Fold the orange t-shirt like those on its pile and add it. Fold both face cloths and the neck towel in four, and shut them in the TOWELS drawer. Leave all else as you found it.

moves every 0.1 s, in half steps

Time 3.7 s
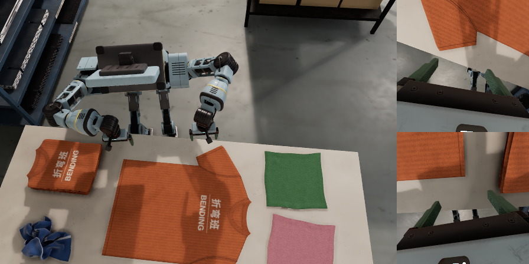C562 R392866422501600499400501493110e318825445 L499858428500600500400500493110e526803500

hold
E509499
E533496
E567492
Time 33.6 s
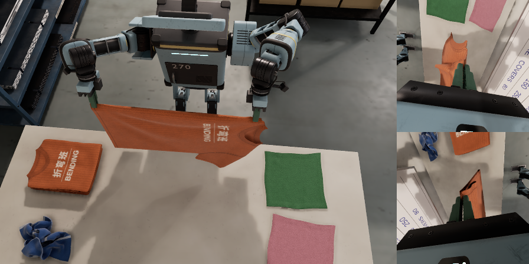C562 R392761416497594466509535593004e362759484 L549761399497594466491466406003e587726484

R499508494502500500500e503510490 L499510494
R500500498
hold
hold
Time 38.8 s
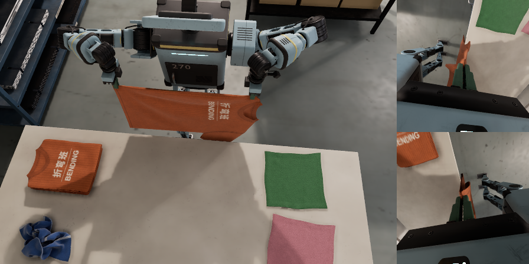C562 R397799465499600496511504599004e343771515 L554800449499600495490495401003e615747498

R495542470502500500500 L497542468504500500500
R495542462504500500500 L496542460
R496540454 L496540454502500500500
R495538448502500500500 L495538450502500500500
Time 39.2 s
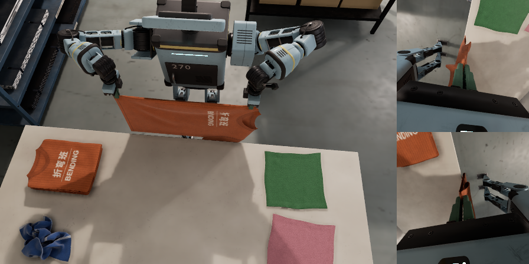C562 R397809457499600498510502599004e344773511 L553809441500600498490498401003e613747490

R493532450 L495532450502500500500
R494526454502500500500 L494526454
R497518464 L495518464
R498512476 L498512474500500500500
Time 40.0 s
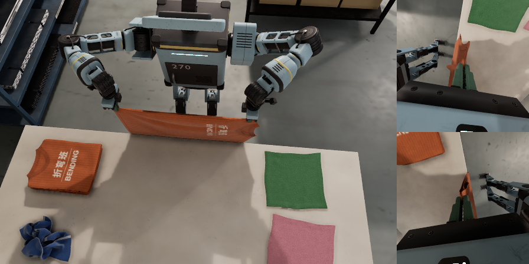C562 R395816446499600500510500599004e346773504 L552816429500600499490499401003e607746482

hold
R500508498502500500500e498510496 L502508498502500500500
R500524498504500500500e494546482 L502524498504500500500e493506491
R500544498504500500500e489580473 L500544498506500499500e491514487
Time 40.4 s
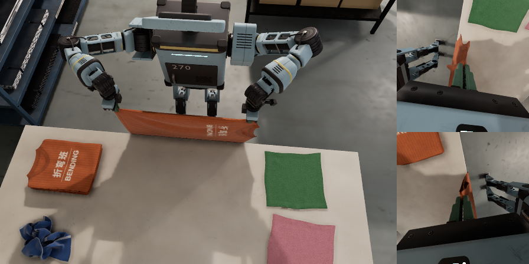C562 R396818445500600501510499599004e345777502 L552818429500600500490500401003e606746480

R498554498e487596473 L500554498e493526489
R498554500e490598477 L500556500e497536492
R498544502e492586481 L500542502e502536498
R500534502e496568482 L502532502e502536500
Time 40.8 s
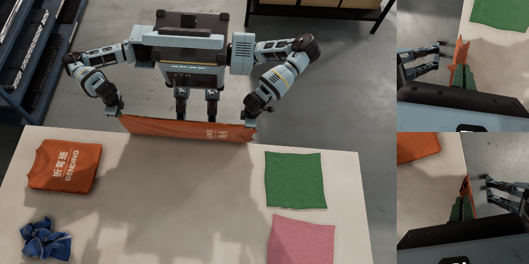C562 R395830445500600502510498599004e343797497 L552830429500600502490502401003e606754478

R500532502e496562482 L502532500e502536502
R500536500e498568482 L500536502e500536504
R498536500498500502500e498570482 L500534502e499536506
R500530502e500570480 L500530502498500498500e499534510
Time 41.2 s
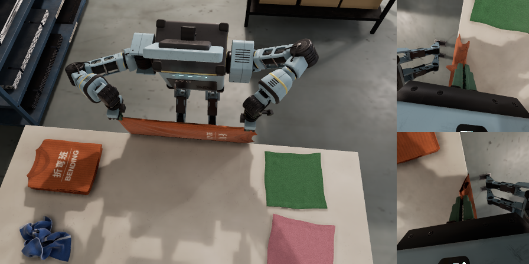C562 R395838445500600501511499599004e342812494 L552838429500600502490502401003e606762479

R500520502498500500500e502564478 L500522502e497530512
Re503536488 L500508500498500500500e495510512
R500500500 L500498500e497496508
R500498500
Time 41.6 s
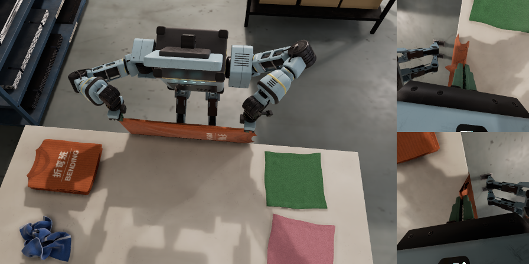C562 R395840446500600500511500599004e343820491 L552840429500600499490499401003e605765482

hold
hold
hold
hold
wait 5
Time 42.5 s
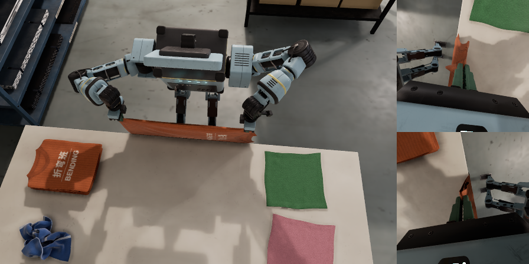C562 R395840446500600500511500599004e343820491 L552840429500600500490500401003e605765481

B504500500
B513500500
B526499500
B540499499
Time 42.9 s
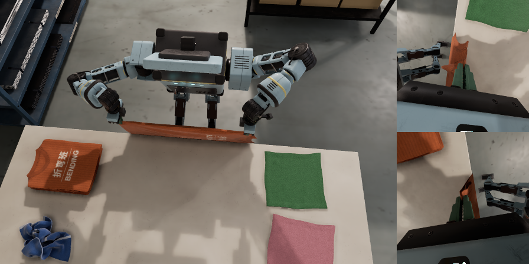C562 R395840439500600500511500599004e342820486 L551840423500600499490499401003e604765476

B551499499
B558499499
L502502496 B561499499
B563499499
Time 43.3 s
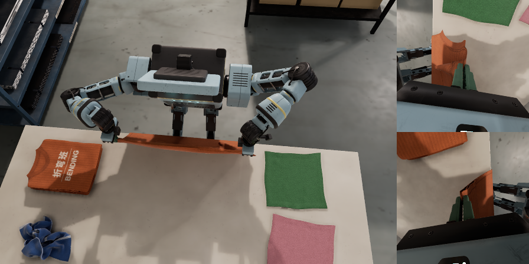C562 R391841413500600500511500599004e339820462 L548841396500600500489500401003e601765451

B560499499
B555499499
B548500499
B537500499
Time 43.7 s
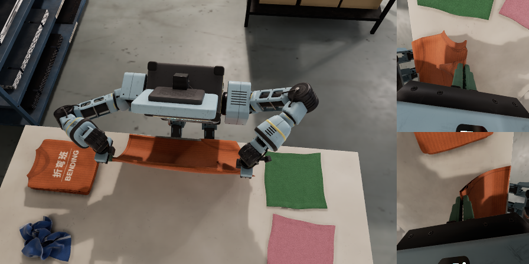C562 R388841390500600500511500599004e336820438 L545841373500600500489500401003e599765427

B526500500
B513500500
hold
hold
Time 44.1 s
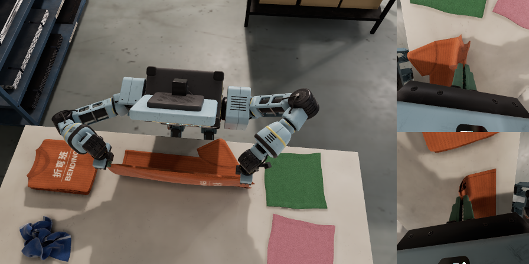C562 R388841385500600500511500599004e336820431 L544841368500600500489500401003e598765420

hold
hold
hold
hold
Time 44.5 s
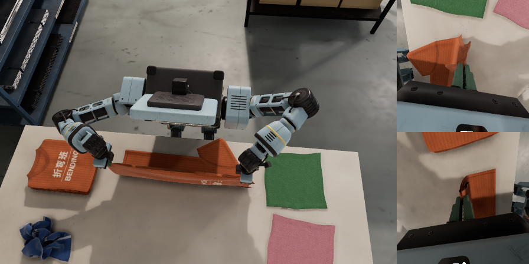C562 R388841386500600500511500599004e336820432 L544841368500600500489500401003e598765420

hold
hold
hold
hold
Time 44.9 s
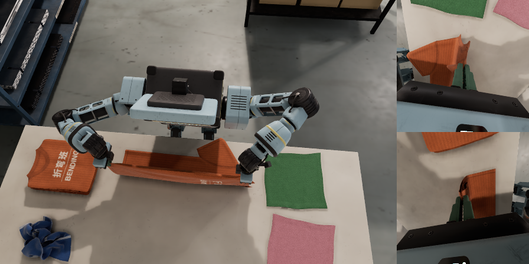C562 R388841386500600500511500599004e336820431 L544841368500600500489500401003e598765420

hold
hold
hold
hold
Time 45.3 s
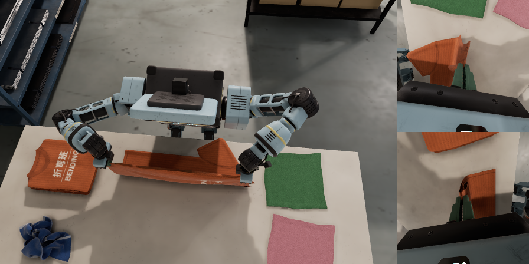C562 R388841386500600500511500599004e336820431 L544841368500600500489500401003e598765420

hold
hold
hold
hold
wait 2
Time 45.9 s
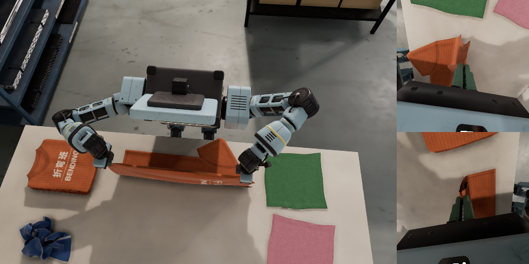C562 R388841386500600500511500599004e336820431 L544841368500600500489500401003e598765420

hold
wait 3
R499504494 L499504494
R499510486e500498498 L499510486
R498518476e502494496 L498518478
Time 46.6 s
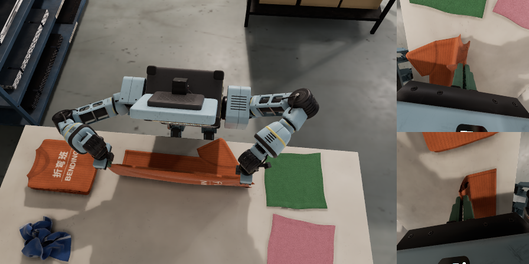C562 R388842384500600500511500599004e336820431 L544842367500600500489500401003e597765419

R497522468e502490496 L497522472
R496526464e503494492 L497526466
R496532458e505506485 L496532460
R496534456e506512481 L496534460e492520459
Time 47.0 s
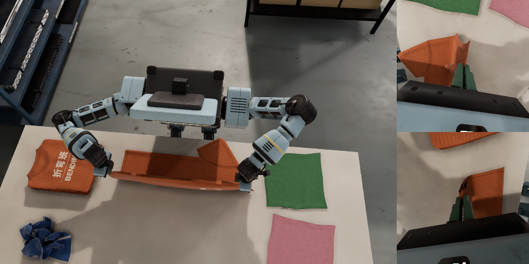C562 R387847377500600500511500599004e337819429 L544848360500600500489500401003e594766411

R496532456 L496532460e498528458
R496532458 L496534460e494524458
R496536460500498500500 L498536460e486518461
R496534460 L496532460e488522463
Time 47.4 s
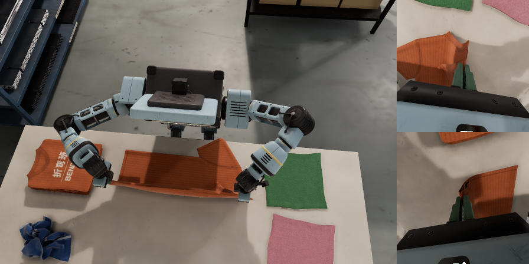C562 R386855367500600501511499599004e339822424 L543855351500600500489500401003e592771402

R496536458 L496534460500498500500e494532462
R496534458498500500500 L496536460e492532463
R496534460 L496536460e492532465
R496534460 L496534462e493534467
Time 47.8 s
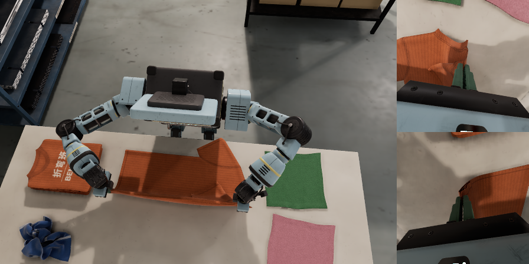C562 R385862359500600500510500599004e341825420 L542863342500600500490500400003e590778394

R496536460 L496536462e491534467
R496538460 L496538462e491538467
R496538462 L496538462e491538469
R496538462 L496540464e487534471
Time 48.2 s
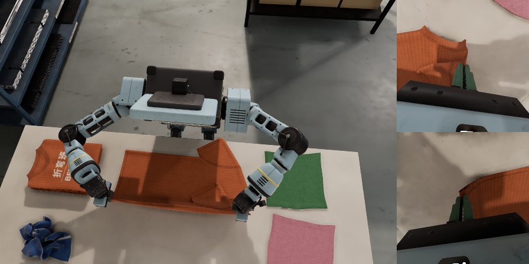C562 R384871350500600500510500599004e344828415 L541871334500600500490501400003e588786387

R496540462 L496540462e487538471
R496540464 L496538462e489542473
R496538462 L496538462e485538473
R496538462 L496540462e483540474
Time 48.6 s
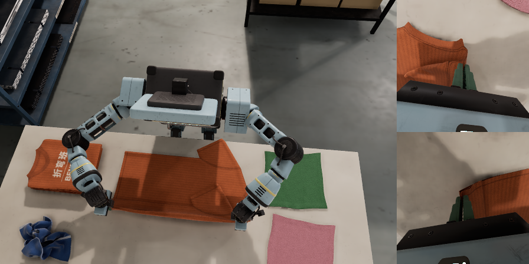C562 R383879342500600500510500599004e348831410 L540879326500600501490501400003e585794380

R496538462 L496538462e486542477
R496538460 L496538462
R496532458 L496534458
R496530458 L494532458
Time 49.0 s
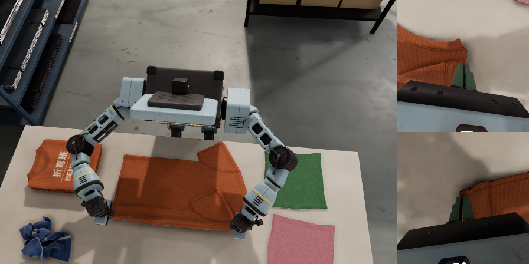C562 R383887333500600501510499599004e353835405 L539887317500600500490500400003e580802375

R496532458 L496532458
R496528460 L496528460
R496522464 L496524464
R497516472498500500500 L497518472e485534489
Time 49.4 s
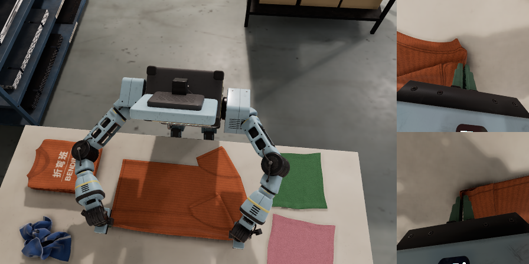C562 R382893325500600501510499599004e360837399 L538893309500600501490501400003e572808370

R498510480 L498512482e498534496
R499506492 L501506492e502524498
Le502508500
hold
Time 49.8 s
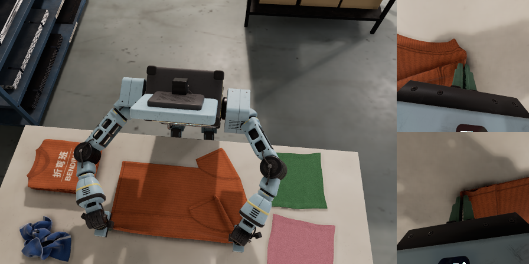C562 R382895323500600500510500599004e362837397 L538895306500600500490500400003e572813370

R498500498
hold
hold
hold
R500500500500500500504 L500500498500500500510
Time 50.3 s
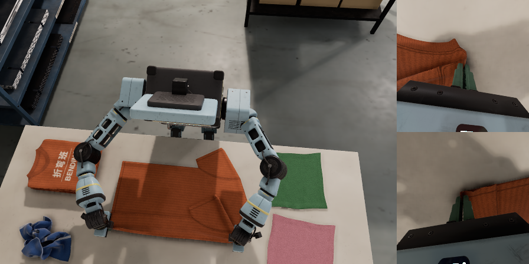C562 R381895322500600500510500599004e362837397 L538895306500600500490500400003e572813370

R500500498500500500517 L500500496500500500518
R500500496 L500500496
R501496494500500500518 L497498494500500500518e500508502
R501490492 L497490490e500514500
